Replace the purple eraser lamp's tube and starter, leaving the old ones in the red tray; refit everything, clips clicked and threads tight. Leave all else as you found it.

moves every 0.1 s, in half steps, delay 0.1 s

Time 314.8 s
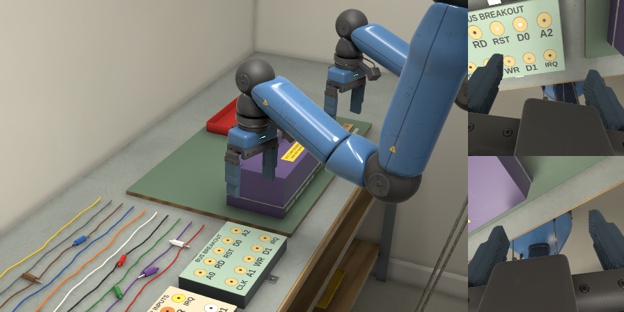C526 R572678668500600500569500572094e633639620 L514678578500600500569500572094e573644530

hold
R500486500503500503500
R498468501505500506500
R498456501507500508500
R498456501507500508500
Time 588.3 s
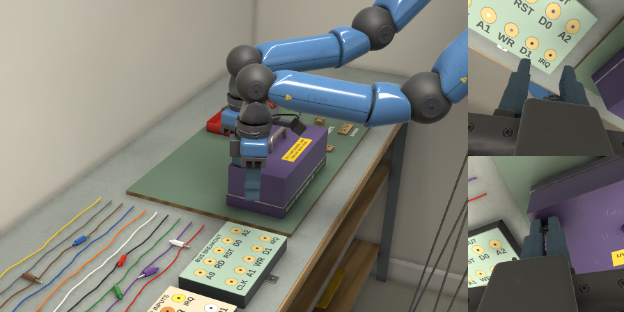C526 R509685617500600501556500583008e581616650 L514679571500600500499500600036e594625571

hold
R499504498
R498504501
R500502503
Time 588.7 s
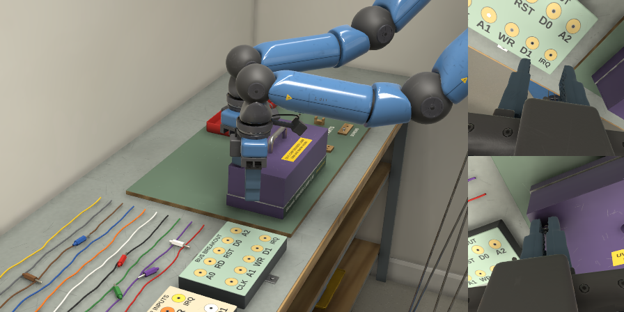C526 R509685617500600500556500583008e580616650 L515679571500600500499500600036e594625571

hold
R501504504
R503504503
R505502503
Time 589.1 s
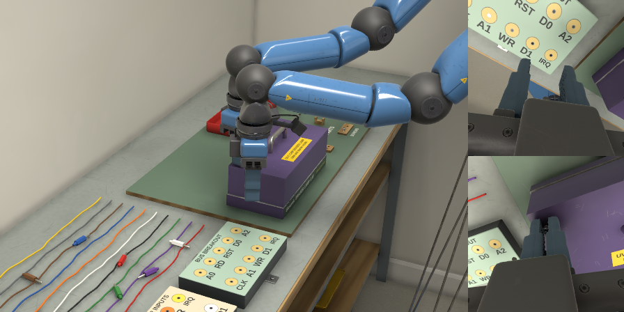C526 R509685617500600500556500583008e581616651 L514679571500600500499500600036e594625571

R504502502
R503502500
R503502503
R501502502
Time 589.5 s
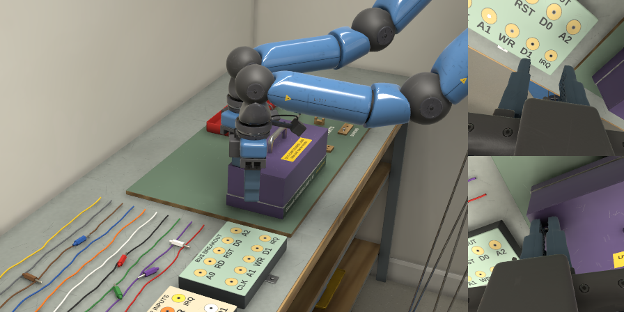C526 R509686617500600500556500583008e581616651 L514679571500600500499500600036e594625571

R501504502500500500500
R501506502497500500500
hold
R500508500
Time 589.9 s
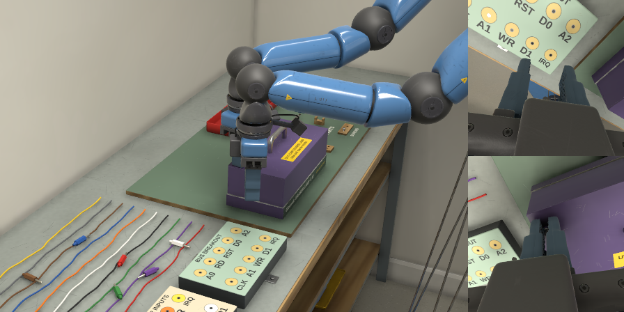C526 R509686617499600499556501583008e581616651 L514679571500600500499500600036e594625571

R500506500497500500500
hold
R500504500
hold
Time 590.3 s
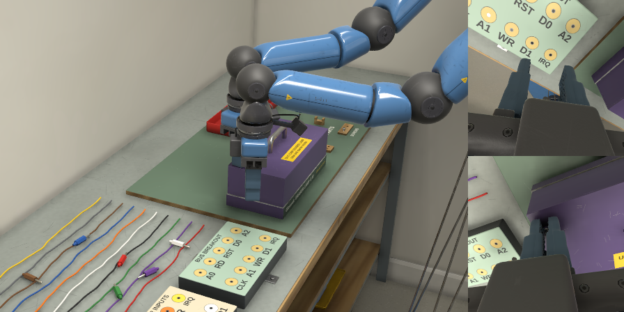C526 R509686617499600498556502583008e581616651 L515679571500600500499500600036e594625571

hold
R498504501
R501504502
R503504500
R502504499
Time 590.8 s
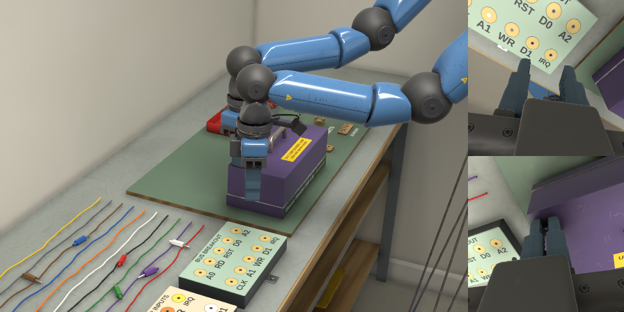C526 R509686617499600497556502583008e581617651 L514679571500600500499500600036e594625571

hold
R500504497
hold
hold
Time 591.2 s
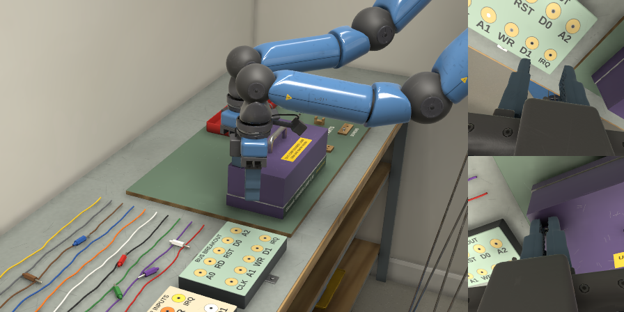C526 R509686617499600498556502583008e581617651 L514679571500600500499500600036e594625571

R497504497
hold
R497504500
R497502500
R496502501
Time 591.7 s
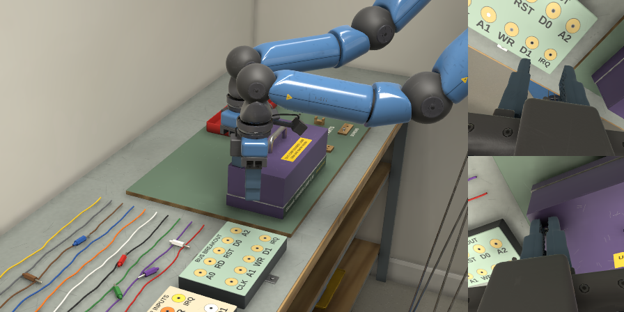C526 R509686617500600498556502583008e581616651 L515679571500600500499500600036e594625571

R497504503
R500504503
R500502503
hold
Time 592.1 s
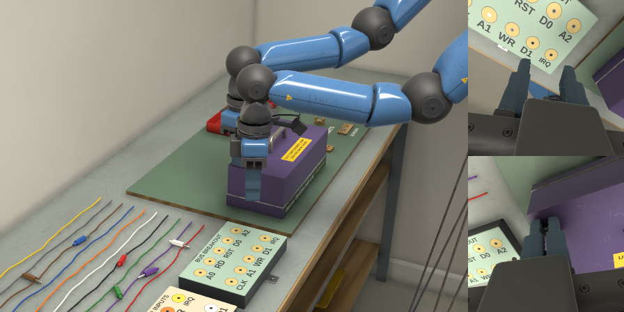C526 R509686617500600497556502583008e581617651 L515679571500600500499500600036e594625571

R503504503
hold
R505504503
R506504500
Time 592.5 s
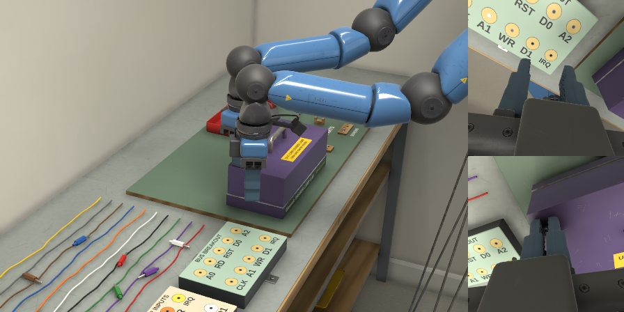C526 R509686617499600497556503583008e581617651 L514679571500600500499500600036e594625571

hold
R507504499
R506504498
hold
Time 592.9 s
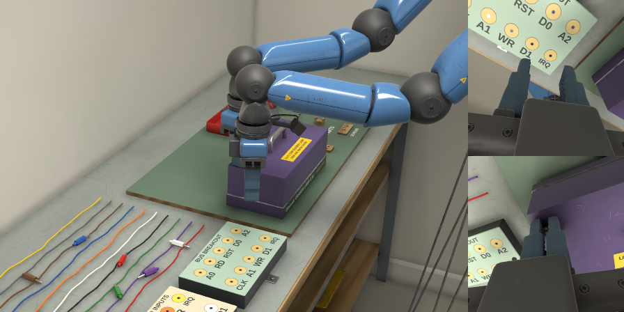C526 R509686617499600497557503582008e582617651 L514679571500600500499500600036e594625571

R505504496
R503504495
hold
R502504493
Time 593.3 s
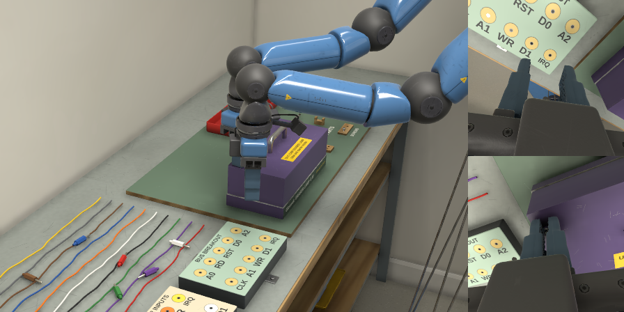C526 R509686617499600498557503582008e581617651 L514679571500600500499500600036e594625572

R500504494
R499504496
R498504494
R496504495
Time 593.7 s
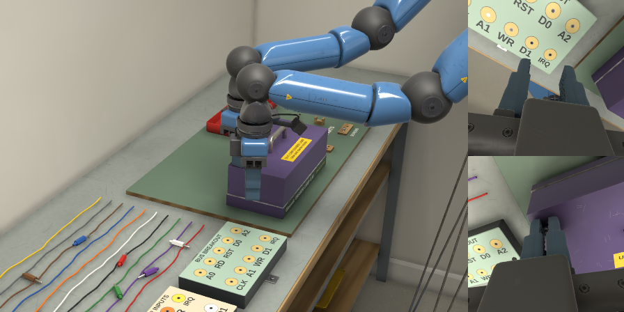C526 R509686617499600498556502582008e581616651 L515679571500600500499500600036e594625571

R497504497
R499502498500500500500
hold
hold
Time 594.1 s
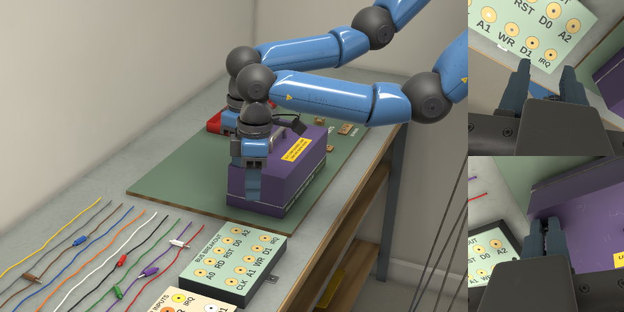C526 R509686617500600498557502582008e581616651 L515679571500600500499500600036e594625571

hold
hold
hold
R497502497500508500500
R497502497500548500500
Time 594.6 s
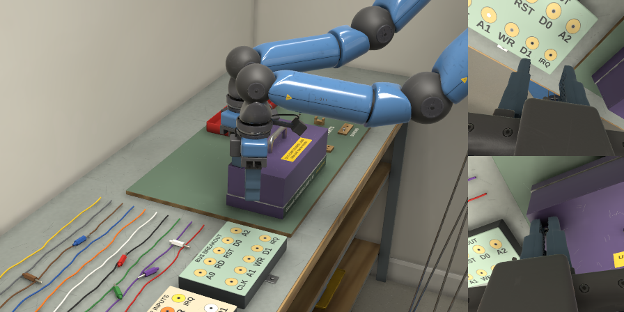C526 R509686617500600498557501582008e581616651 L514679571500600500499500600036e594625571

R497502497500590500500
R496502498500610500500
R496502498500614500500
R495502497500614500500
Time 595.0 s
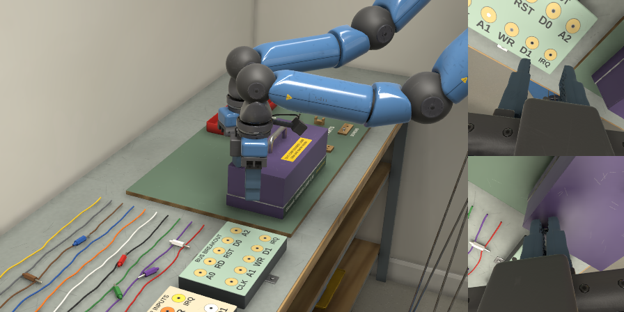C526 R509686617500600499596501528008e581616651 L515679571500600500499500600036e594625571

R495502497500614500500
R493502498500616500500
R493502498500608500500
R493502498500566500500
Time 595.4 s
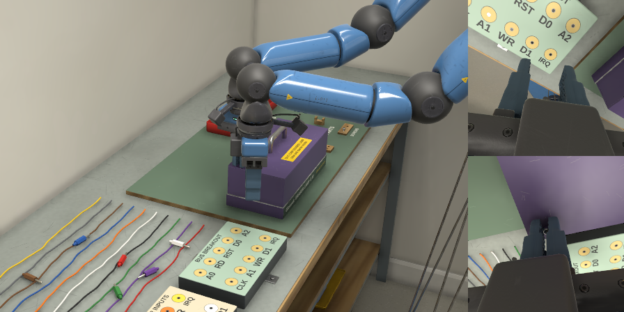C526 R509686617500600500584500445008e580615650 L515679571500600500499500600036e594625571

hold
R493502498500504503500
hold
hold
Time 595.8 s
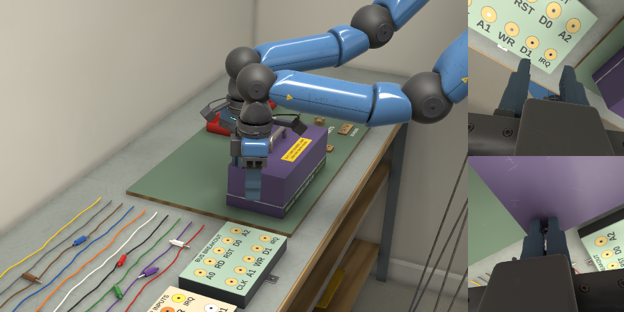C526 R509686617500600500572500430008e580615650 L515679571500600500499500600036e594625571

R497502500500500500500
hold
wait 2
R497502500500500500512 L500500500500500500481
hold
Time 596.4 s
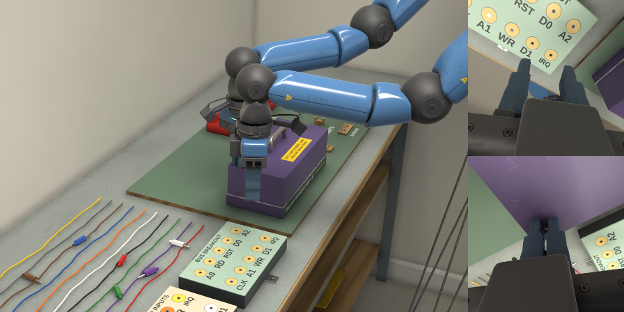C526 R509686617501600500571499430008e580615650 L514679571500600500499500600036e594625571

hold
hold
hold
hold
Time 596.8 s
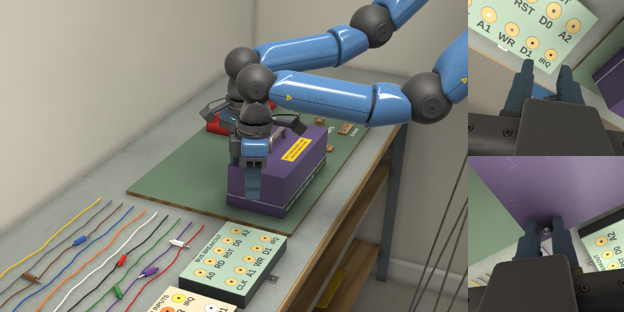C526 R509686617501600500571499430020e580615650 L515679571500600500499500600022e594625571

R500500500
R497486500500498503500
R496466501500496503500
R506458513498480501500
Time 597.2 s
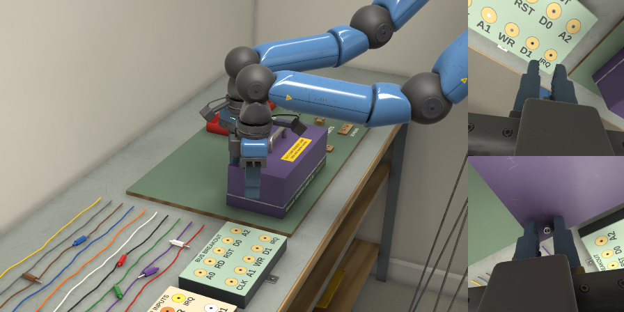C526 R509685617500600500572500430020e580615650 L514679571500600500499500600017e594625571

R522460531500460500500
R539466554502442499500
R549468571500432500500 L500498503500498500500
R557472580500426500500 L499500514500478500500
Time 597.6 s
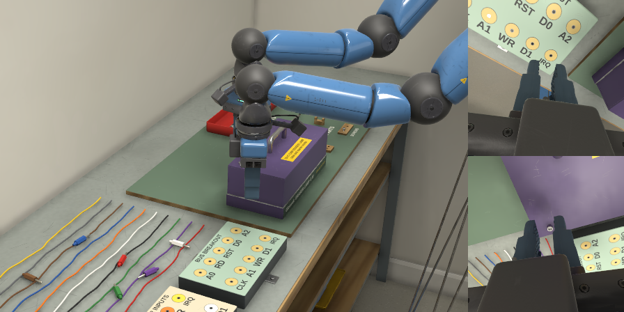C526 R513676623499600500588500453020e586623655 L514679571500600500499500600017e594625571

R560474583502424499500 L498500531500452500500
R557482583501424502500 L495500546500426500500
R555492582501426507500 L493498556500406500500
R554504580501426507500 L493500562500398500500
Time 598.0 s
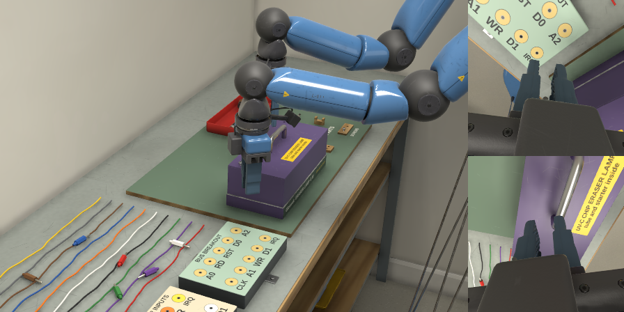C526 R525671641498600499600502508020e599634665 L514679577500600500465500594017e593624574

R554512580502426506500 L493500565500394500500
R556522579504426502500 L493498565500394500500
R556530576506428498500 L494498563500394500500
R554536575506428495500 L493500562500392500500
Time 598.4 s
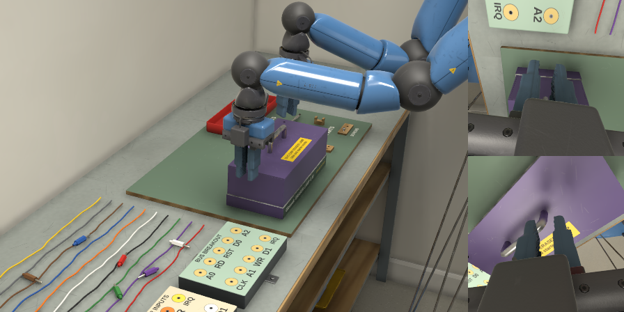C526 R537673658494600498579506561020e615642674 L512679591500600500409500541017e591622580

R553538573506428492500 L491500563500394500500
R553538573505430493500 L491500563500394500500
R552538574502430496500 L491500563500394500500
R552540574502428499500 L493500559500402500500
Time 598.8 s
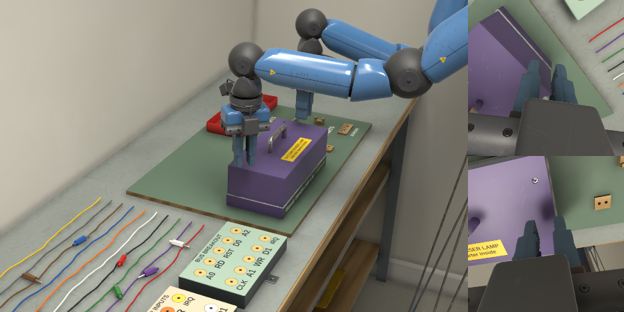C526 R549681675499600499536501593020e627645679 L510679605500600500408500461017e588618587

R553540576503428500500 L497498548500420500500
R553538576503426500500 L498498531500446500500
R554540575500426500500 L499500514500474500500
R554540575500426500500
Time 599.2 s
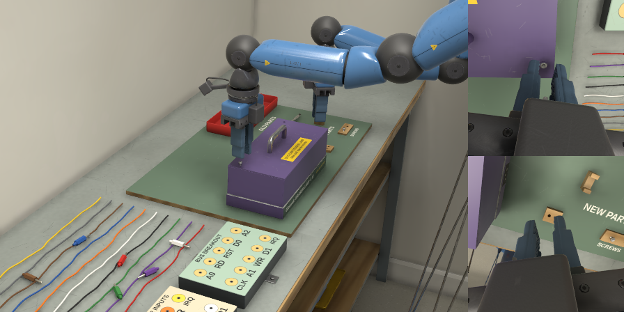C526 R561690692500600500482500598020e639646680 L509679616501600500446500416017e585613593

R553540576503426500500
R553540576503426500500
R553540576502428499500
R546536568503434500500 L500498500
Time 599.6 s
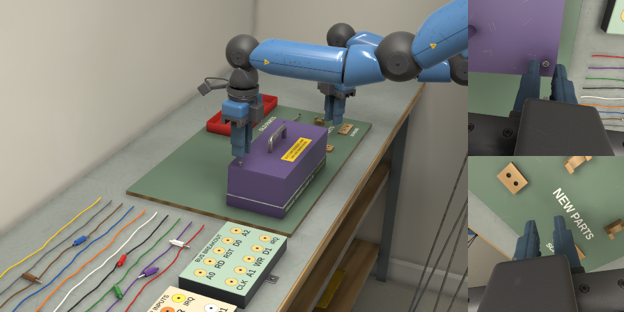C526 R573699709500600499432500573020e646646677 L509679616501600500449500414017e585613593

R535526552501450502500
R522516531502468499500
R509506513502486499500
hold
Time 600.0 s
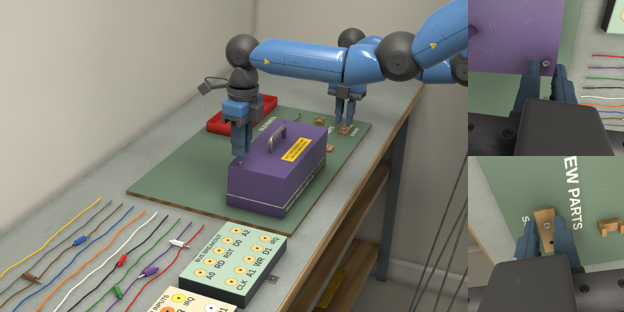C526 R581706720500600499409500542020e647646675 L509679617501600500449500414017e585612593

hold
R498500501
R500504503
R501512502
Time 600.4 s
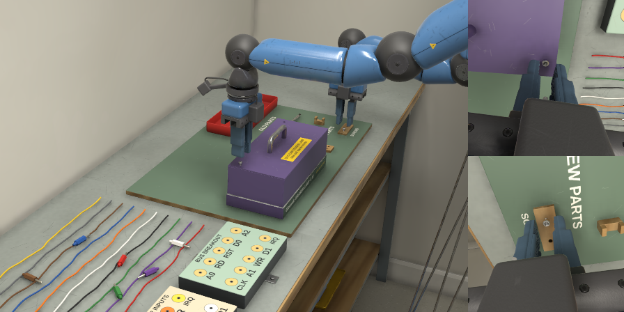C526 R581706721500600500409500541020e647646675 L509679616501600500449500414017e585612593

R501520502
R501520502
R498514501
R500506500501500502500
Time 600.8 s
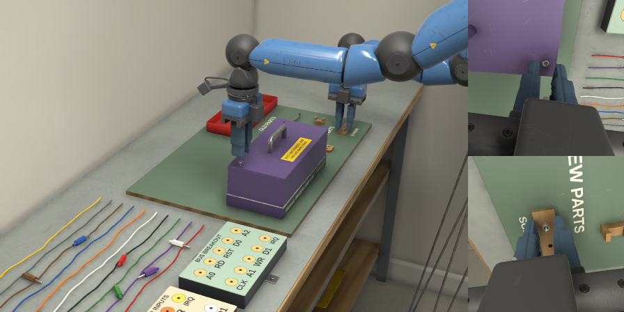C526 R582710721500600500409500541020e647646676 L509679617501600500449500414017e585612593

hold
hold
R500500500
R500500500500500500480
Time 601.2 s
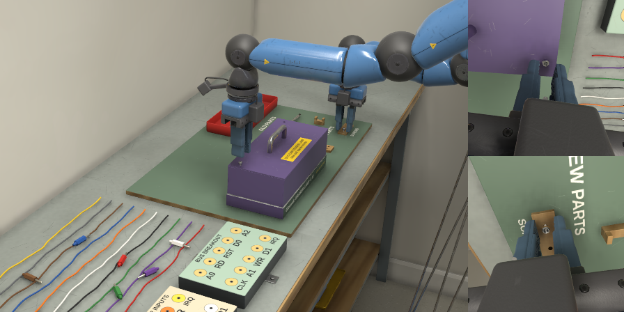C526 R582710721499600500409499541020e647646675 L509679616501600500449500414017e585612593

hold
hold
hold
hold
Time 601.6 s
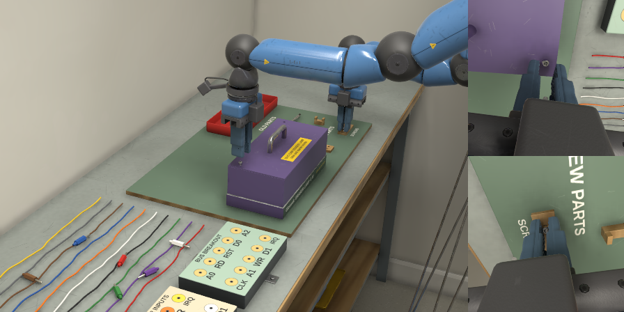C526 R582710721500600500409500541008e647646675 L509679616501600500449500414017e585612593

hold
R500494500
R500480500
R497466497500494500500
R491452489500480500500
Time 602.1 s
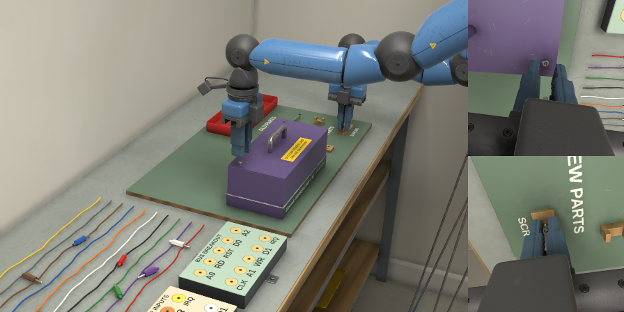C526 R581708721499600500409499541008e647646675 L509679617501600500449500414017e585612593

R477446477502462499500
R456452456500444497500
R438458438499434498500
R430460431498428501500
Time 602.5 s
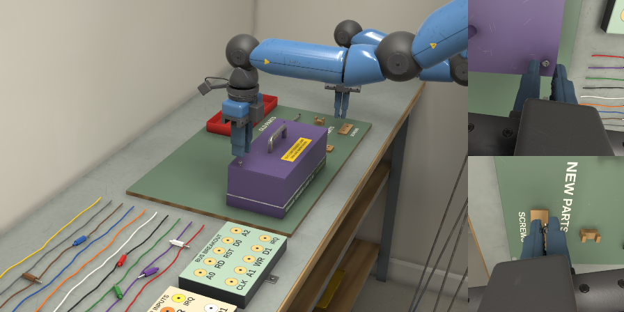C526 R576698716500600501401500514008e646646677 L509679616501600500449500414017e585612593

R427458431498426501500
R428458430499426498500
R430458429499426498500
R428458430498426501500
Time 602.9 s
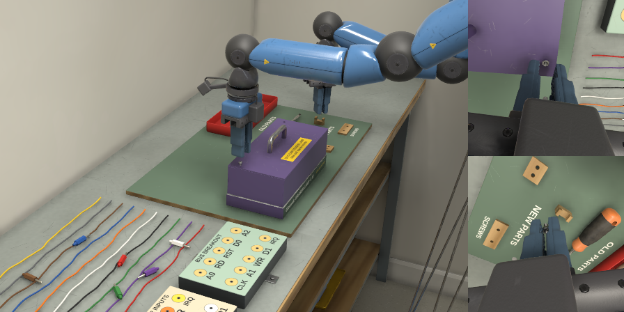C526 R560688700500600501409501459008e636646681 L509679617501600500449500414017e585612593

R428458430498426501500
R430458431500426503500
R433464436500432506500
R448478450498442501500
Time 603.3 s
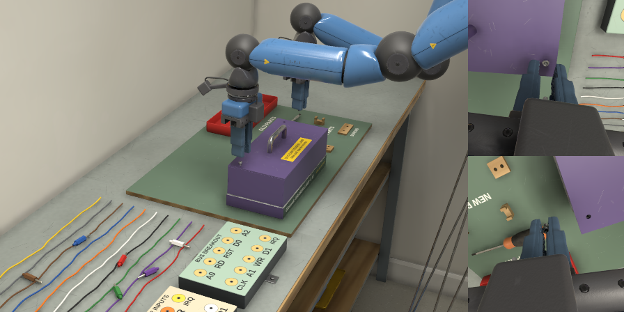C526 R544679685499600501446500416008e621644680 L509679617501600500449500414017e585612593

R468496467499456498500
R487520485500474497500
R499528498500490497500
R501516502
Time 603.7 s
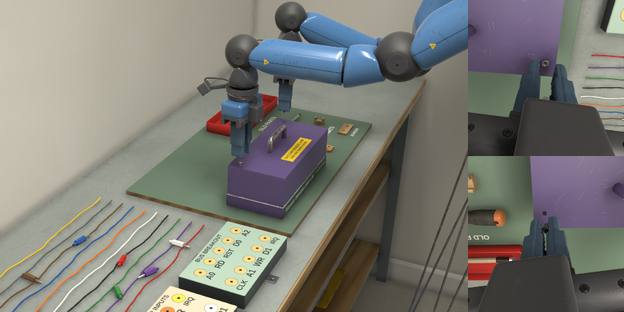C526 R536679677500600500477500403008e613641679 L509679616501600500449500414017e585612593

R501504502500500500500
hold
R502500499
R502502499 L500506500
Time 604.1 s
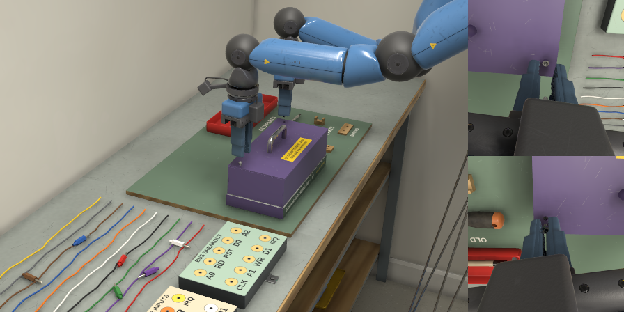C526 R536681677500600500479500402008e613641679 L509679617501600500449500414017e585612593

R502510499 L500520500
R501516502 L501530502
R501514502 L501528502
R500510500 L498520501
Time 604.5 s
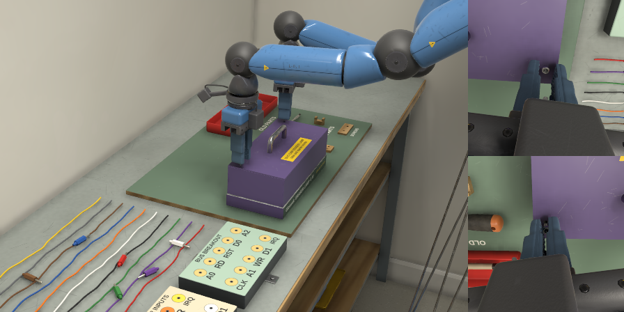C526 R536683677500600500479500402008e614642679 L509684617501600500449500414017e584612593

R500508500 L500508500
R500508500
R500510500
R500508500 L500500500
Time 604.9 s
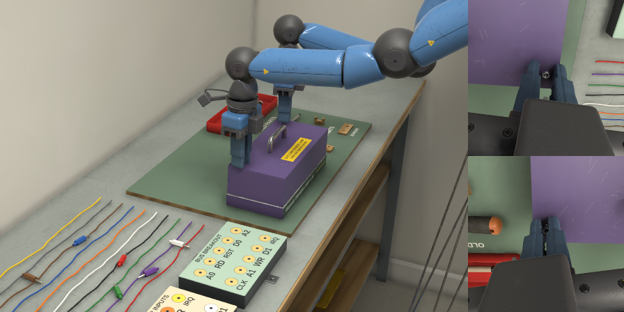C526 R536685677500600501478501402008e615642679 L509686617501600500449500414017e584611593

hold
hold
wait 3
L498500501
hold
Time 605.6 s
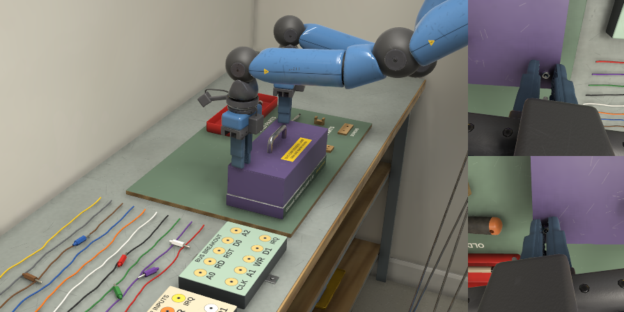C526 R536686677500600500478500402008e615642679 L509686617501600500449500414017e583611593

hold
hold
L499500498500500500483
hold
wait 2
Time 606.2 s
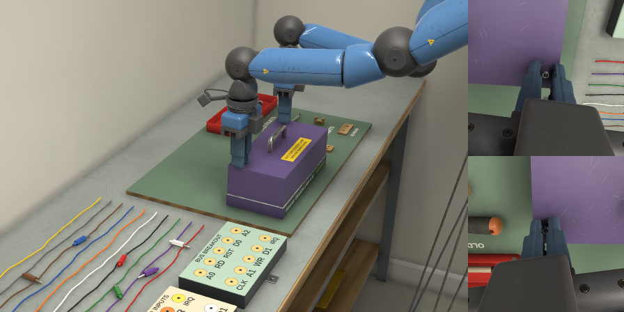C526 R536686677500600500478500402008e615642679 L509686617500600500449500414009e583610593

hold
hold
R500504500500518500500 L498500501500518500500
R500504500500564500500 L498500501500564500500
R500504500500602500500 L498500501501602502500
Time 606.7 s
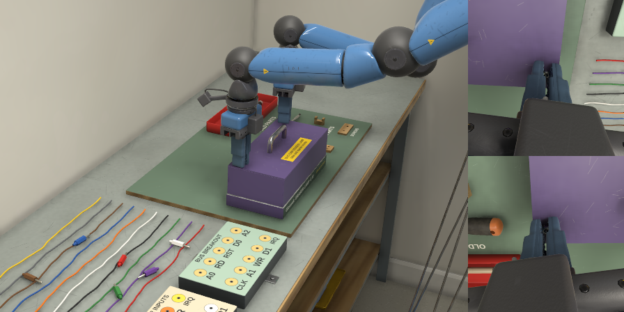C526 R536686677500600500473500404008e615642679 L509686617501600500444500417007e583610593

R502504499500614500500 L500500500501614502500
R502504499500616500500 L500500500500616500500
R500504500500618500500 L500500500500616500500
R500504500500618500500 L498500501500616500500
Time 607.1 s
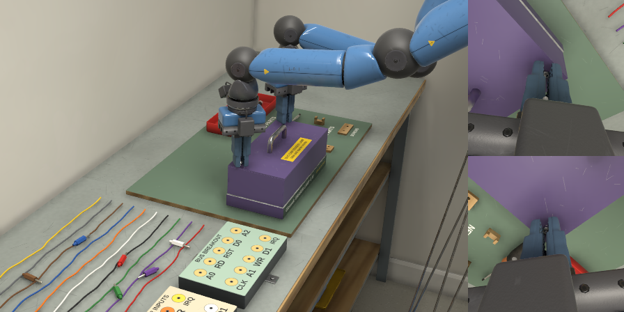C526 R536686677500600500411500454008e615642679 L509686617500600500401500486007e584611593

R500504500500618500500 L498500501500616500500
R499504498500618500500 L498500501500616500500
R499504498500618500500 L500500500500616500500
R500504500500616500500 L500500500502616499500
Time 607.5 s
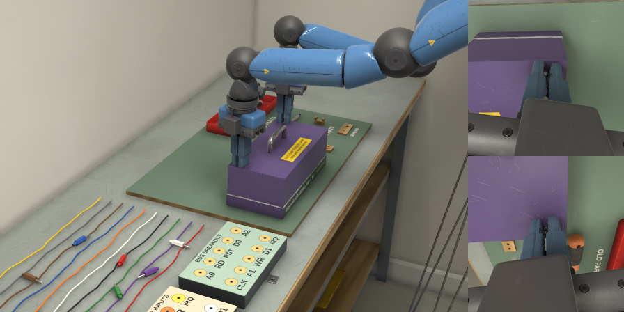C526 R536686677500600500409500541008e615642679 L509686617500600500427500568007e583611593

R500504500500616500500 L500500500502616499500
R500504500500618500500 L500500500500618500500
R500504500500618500500 L500500500500618500500
R500504500501618502500 L500502500500616500500
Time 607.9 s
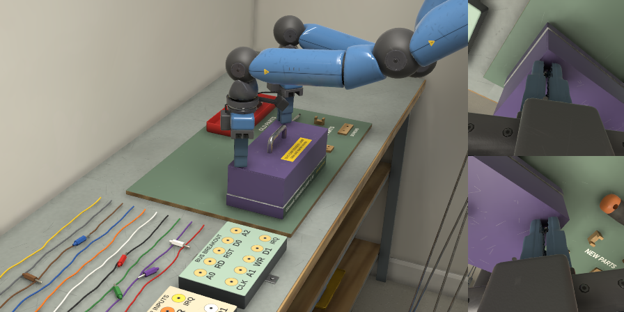C526 R536686677500600500474500597008e615642679 L509686617500600500507500600007e584611593

R500504500501618502500 L500502500500616500500
R500504500500618500500 L500502500500616500500
R500504500500618500500 L500502500500616500500
R500504500500618500500 L500502500500616500500
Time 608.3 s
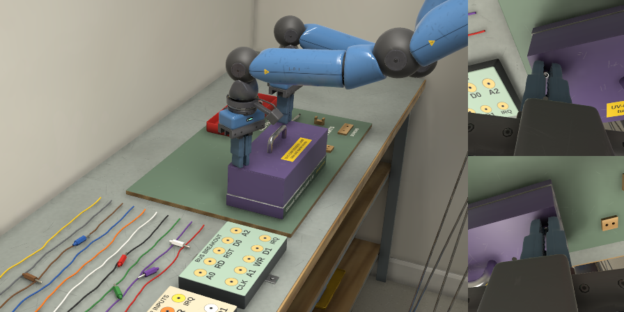C526 R536686677500600500559500581008e615642679 L509686617500600500582500557007e584611593

R500504500500618500500 L500502500500616500500
R500504500500618500500 L500502500500616500500
R500504500498618501500 L500500500500616500500
R500504500498618501500 L498500501500618500500
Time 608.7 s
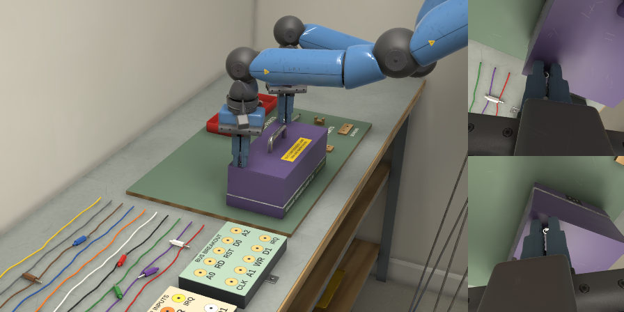C526 R536686677500600500600500504008e615642679 L509686617500600500596500472007e584611593

R500504500500616500500 L498500501500616500500
R500504500500618500500 L498500501500616500500
R500504500500618500500 L500500500500616500500
R500504500500598500500 L500500500500598500500
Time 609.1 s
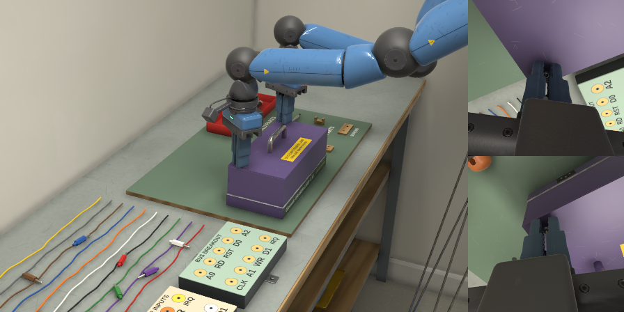C526 R536686677500600500566500425008e615642679 L509686617500600500538500408007e583611593

R500504500500554500500 L500500500500552500500
L498500501500514500500
L498500501500502500500
hold
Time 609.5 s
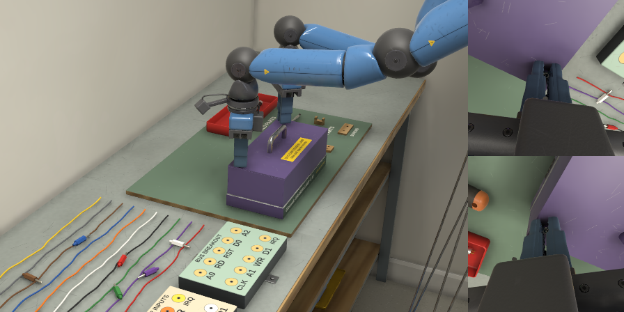C526 R536686677500600500526500403008e615642679 L509686617500600500494500400007e583611593

hold
R500500500
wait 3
R500500500500500500510 L500500500500500500510
R500500500500500500508 L500500500500500500508
hold
